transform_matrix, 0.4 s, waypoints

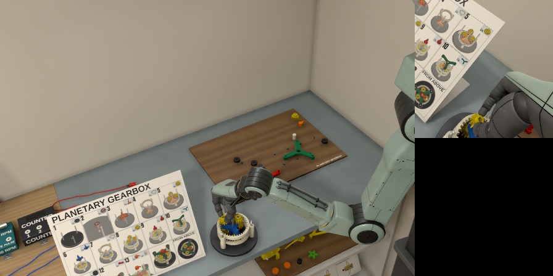R 354 428 109, 0 10 -100, 95 31 3, 5, tips 20 36 148, 22 69 150, 8 53 81, -13 51 71. Base. Camera -620 694 1271, 75 -18 -64, -30 -95 -8
matrix: -0.310 0.951 -0.002 0.354 0.946 0.309 0.097 0.428 0.093 0.028 -0.995 0.109; gripper: 0.005; thumb: 0.020 0.036 0.148; index: 0.022 0.069 0.150; middle: 0.008 0.053 0.081; ring: -0.013 0.051 0.071
base: 0.000 0.000 0.000

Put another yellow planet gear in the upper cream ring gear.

matrix: -0.310 0.951 -0.002 0.353 0.946 0.309 0.096 0.429 0.092 0.028 -0.995 0.106; gripper: 0.000; thumb: 0.021 0.041 0.147; index: 0.022 0.065 0.148; middle: 0.008 0.053 0.080
